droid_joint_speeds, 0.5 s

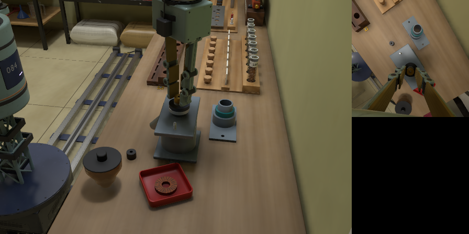R joints 21 44 89 0 47 109, 830 -315 179, -1 0 -100, 77 -64 0, 36. Torso joints 164. Camera 940 -1075 637, -13 81 -57, 99 16 1

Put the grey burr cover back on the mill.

[-0.11, 0.02, -0.13, 0.00, 0.11, -0.34, 0.64, 0.000]
